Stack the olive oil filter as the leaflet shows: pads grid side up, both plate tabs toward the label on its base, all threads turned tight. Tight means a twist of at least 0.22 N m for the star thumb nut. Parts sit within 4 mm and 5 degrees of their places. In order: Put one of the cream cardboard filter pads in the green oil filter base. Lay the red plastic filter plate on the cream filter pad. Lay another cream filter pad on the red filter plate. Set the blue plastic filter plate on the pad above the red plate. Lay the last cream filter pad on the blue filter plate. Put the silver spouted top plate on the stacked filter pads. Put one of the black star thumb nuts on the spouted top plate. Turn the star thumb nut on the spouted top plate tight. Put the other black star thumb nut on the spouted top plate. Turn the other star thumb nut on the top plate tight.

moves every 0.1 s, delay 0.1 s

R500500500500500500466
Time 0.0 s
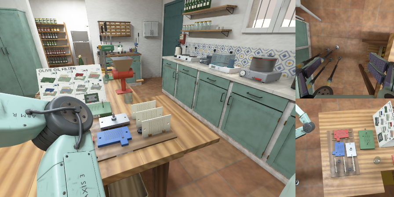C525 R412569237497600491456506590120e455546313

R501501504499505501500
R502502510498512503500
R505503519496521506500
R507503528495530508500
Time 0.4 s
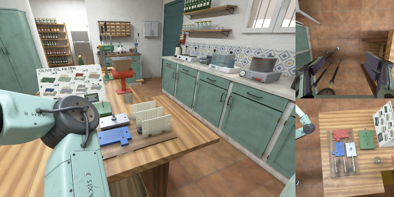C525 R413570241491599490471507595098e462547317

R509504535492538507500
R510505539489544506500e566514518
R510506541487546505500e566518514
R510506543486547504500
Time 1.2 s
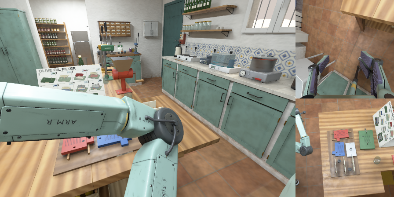C525 R421574274462591482577542549086e515560323

R511507541478541498500e546520488
R510507538479538498500
R508507532481533498500
R506506523486524498500
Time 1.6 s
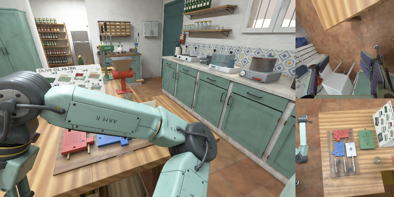C525 R425577289453586477589545488086e532567318

R504503514492514499500
R501501506497506500500
hold
hold
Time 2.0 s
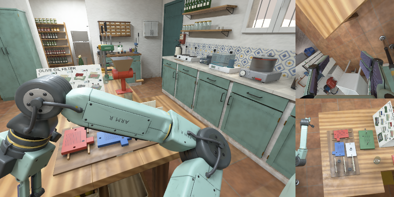C525 R426578293451584477586543473086e536568316

hold
B500499500
B500496500
B500493500
R501500501 B500489500
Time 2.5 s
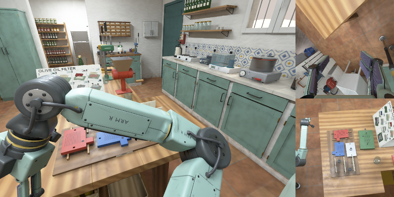C525 R426578293451584477586543474086e536568316

B500485500
B500481500
B500477500
B500474500
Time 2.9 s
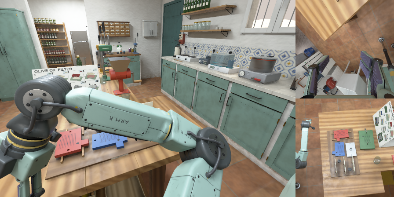C525 R426578293451584477586543474086e536568316

B500471500
B500468500
B500465500
B500463500
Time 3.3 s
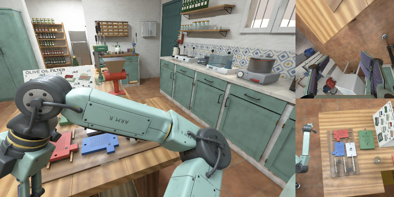C525 R426578293451584477586543474086e536568316

B500461500
B500459501
B500457501
B500455500
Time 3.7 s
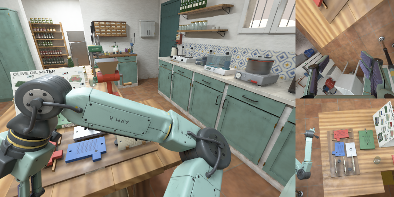C525 R426578293451584477586543474086e536568316

B500454500
B500453500
B500453500
B500453500
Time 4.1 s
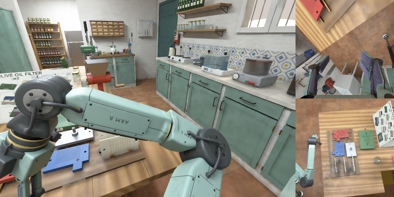C525 R426578293451584477586543474086e536568316

B500453500
B500453500
B500453500
B500454500
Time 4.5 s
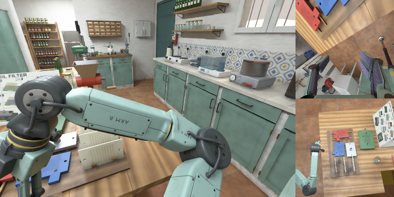C525 R426578293451584477586543474086e536568316

B500455500
B500458500
B500459501
B500462501
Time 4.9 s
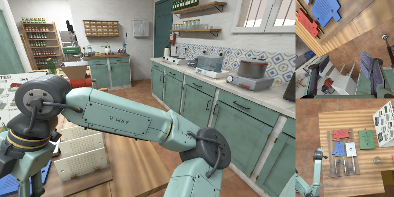C525 R426578293451584477586543474086e536568316

B500463500
B500466500
B500469500
B500473500
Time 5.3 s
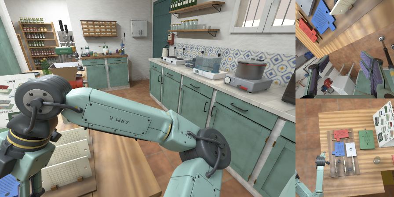C525 R426578293451584477586543473086e536568316

B500476500
B500479500
B500483500
B500487500
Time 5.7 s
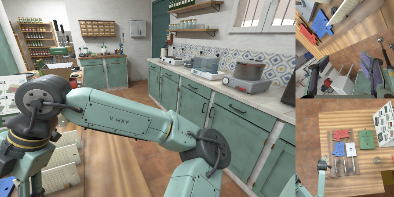C525 R426578293451584477586543473086e536568316

B500490500
B500494500
hold
hold
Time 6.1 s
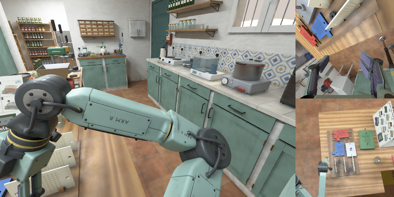C525 R426578293451584477586543473086e536568316

R500500500499501500500
R502501506496505500500
R504502512492511500500
R506503520487518499500
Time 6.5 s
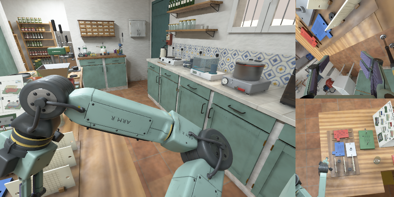C525 R427578295449583476584541465086e538569315

R507504525483523499500
R509505530479528499500
R510505532477529499500
R510505532477528498500
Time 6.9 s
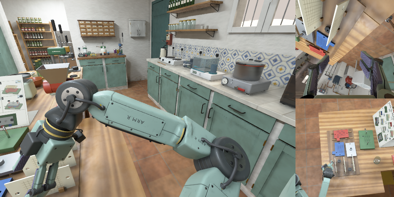C525 R430580307441577474565525428086e547572309

R508504530478525498500
R506503523483519498500e509504493
R505503516488514499500
R503502508494508499500
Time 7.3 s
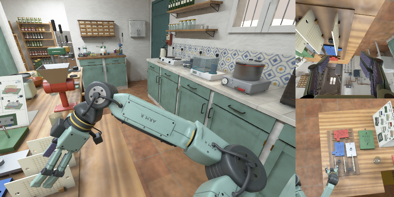C525 R433582317435571472541502409086e551574305

R501501503
R500499500500500500500
R500500500
R500500500
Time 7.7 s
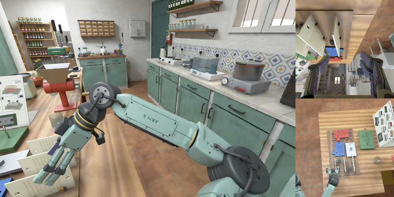C525 R434582317435571473538500408086e552574305

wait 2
R497503503500500500460
R494506507500500500460
R491510511500500500460
R491513513501500500460
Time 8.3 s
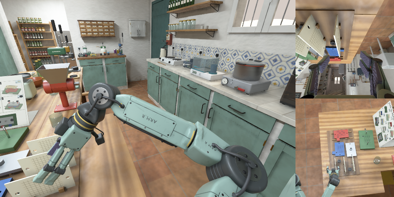C525 R432584319435571473539500408078e550574307

R492516511501500500460
R494518508500500500464
R496519505
R498519502
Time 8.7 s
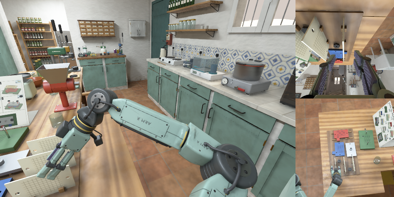C525 R429590323435571472539500408043e548577309

R500516500
R501513499
R500509500
R500505501
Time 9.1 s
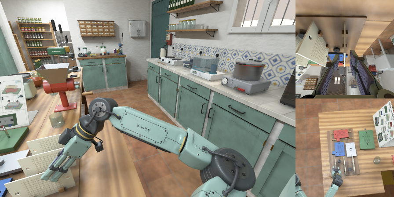C525 R429597323435571473539500408030e549580308

R500503501
hold
R500500500500500500470
hold
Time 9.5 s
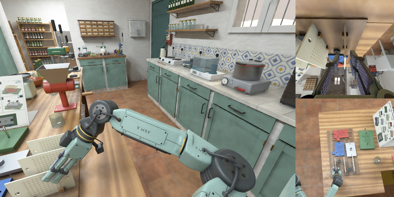C525 R429598324435571473539500408030e549580308

hold
hold
hold
hold
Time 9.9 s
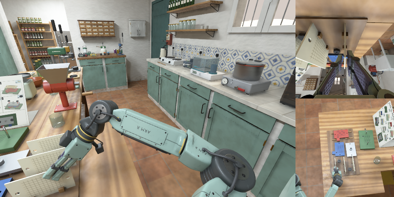C525 R429598324435571473539500408004e549580308

hold
hold
hold
hold
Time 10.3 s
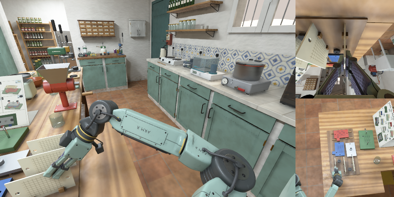C525 R429598324435571473539500408003e549580308

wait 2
R500497500
R500493500
R500487500e499497501
R500481500e497494502
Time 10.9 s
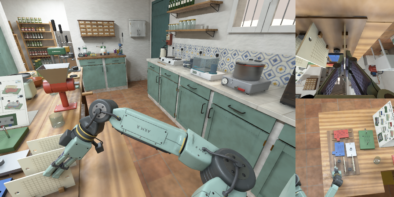C525 R429596324435571473539500408002e549579308

R500476500
R500473499
R500472500
R500474500
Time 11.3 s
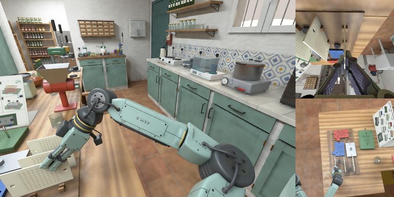C525 R429586324435571473539500408002e547574309

R500479500
R499485499
R499492500
hold
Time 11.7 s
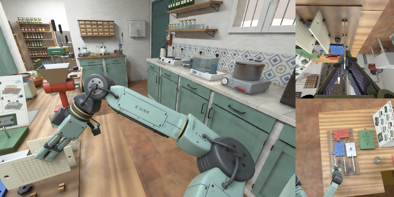C525 R429578324435571473539500408002e545570309

hold
hold
B501501501
B503504502
B505510505
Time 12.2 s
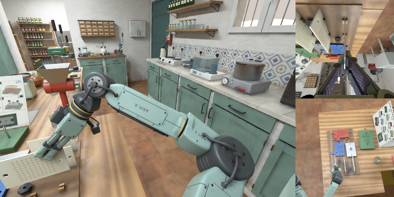C525 R429577324435571473539500408002e545570309

B508516507
B511522510
B514526513
B516530515
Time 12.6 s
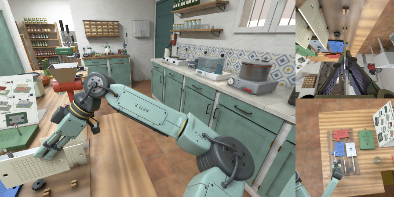C525 R429577324435571473539500408002e545570309

B518535517
B520538518
B521541519
B522543520
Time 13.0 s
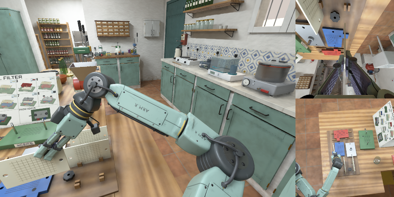C525 R429578324435571473539500408002e546570309

R501500500 B523545522
B524545522
B524545522
B524545522
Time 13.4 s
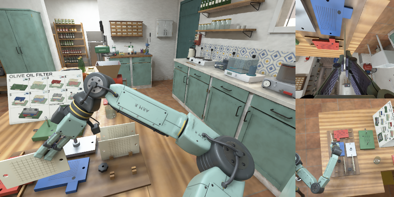C525 R429578324435571473539500408002e545570309

B522544521
B521542520
R501499500500500501500 B520539519
R500500500 B519536517
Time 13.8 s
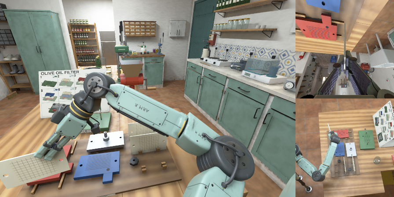C525 R429577324435571473539500408002e546570309

B517532515
B515528513
B512522511
B509517508
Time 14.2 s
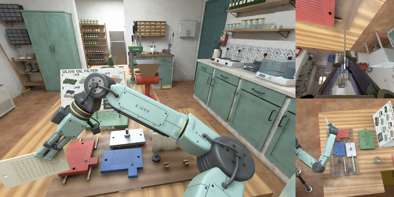C525 R429578324435571473539500408002e546570309

B506512506
B503506503
hold
hold
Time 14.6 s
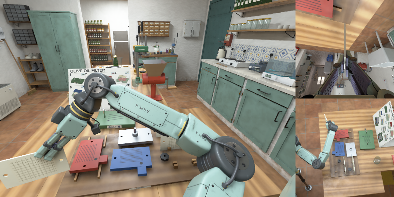C525 R429578324435571473539500408002e546570309

R502499507504496498500
R503498516510492495500
R506495526517487492500
R509493534523483490500
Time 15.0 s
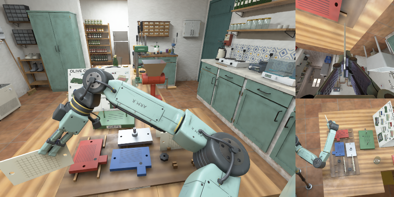C525 R430577329441577475548509413002e542567311

R511489540528480489500
R512488544532478489500
R513486544533479489500
R514485545534479489500
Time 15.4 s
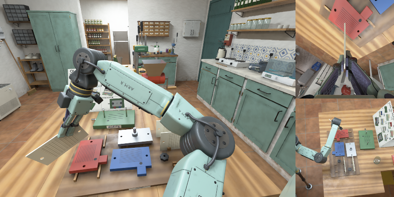C525 R435572346459591496574531440002e533557314

R514484545533479487500
R514485545531479485500
R514486546529478482500
R514488546527478479500
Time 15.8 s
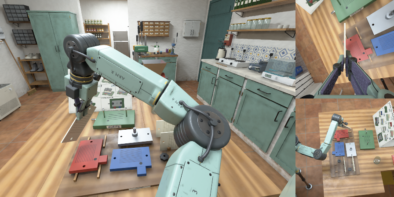C525 R441566365474593525593531480002e529549313

R514490546525478475500e484488502
R513492545523479473500e483496506
R511495543522480471500e484496505
R510498541521481470500e486502507
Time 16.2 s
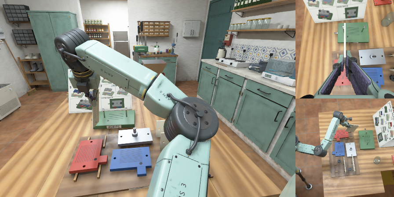C525 R446563383496587550599496515002e522546314

R507502538520484470500e488504507
R506507538520486469500e490511509
R503511535519488468500e490509508
R501516532517490468500e487513511
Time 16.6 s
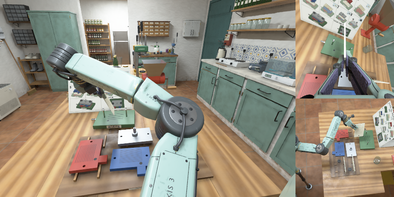C525 R449564398518567572582450527002e517549318

R499521529515494466500e481510511
R497527527513497465500
R494531525510501465500
R493534523507504465500
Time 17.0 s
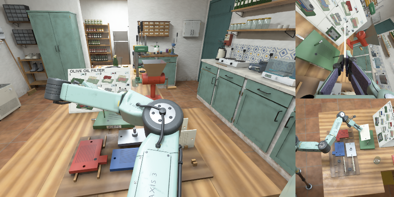C525 R448575410541539583547413518002e506552322

R491537519503507467500
R492536516501509470500e444520510
R492532511501509476500
R494527508500507482500
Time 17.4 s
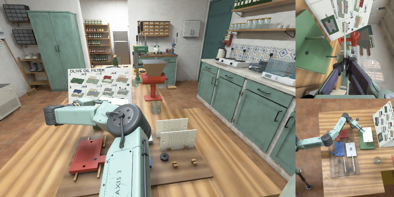C525 R445589416562515577509401512003e484560326

R496519504500504490500
R499511502500501496500
R500505500500500499500
R500502500
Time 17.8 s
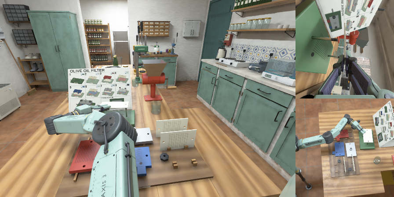C525 R444594418566509575500401512003e478564327

hold
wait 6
R499500500
hold
hold
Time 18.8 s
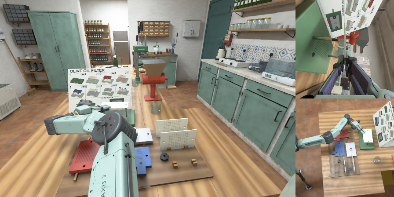C525 R443594418566509575500401512002e478565327

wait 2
R500501499
R500503499
R500504500500500499500
R500505500
R500505499
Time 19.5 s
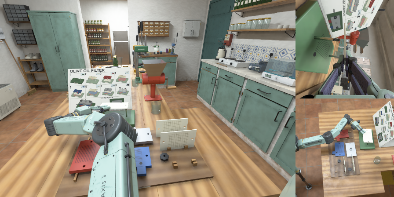C525 R443595417566508575499401512002e478565327

R500505499
R500505500
R500506500
R500506500499499500500
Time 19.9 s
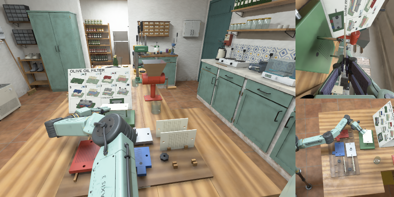C525 R443597417566508575499401512002e478566328

R500505500
R500504500499500500500
R500505500
R500506500
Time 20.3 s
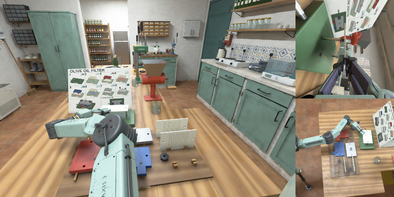C525 R443600417565509575499401513002e478567328

R500506500500500501500
R500505500500500502500e499500500
R500505500e498495498
R500505500500500502500e498495498
